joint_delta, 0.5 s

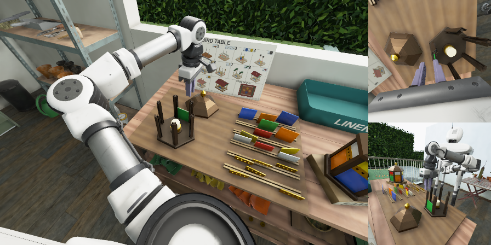R joints -59 105 80 96 74 98 68, 742 80 205, 0 0 -100, -96 29 0, 20. Torso joints 638. Base. Camera 246 14 577, 65 12 -75, 18 -98 0

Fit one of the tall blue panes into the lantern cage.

R667520533435491487356500 B500500500
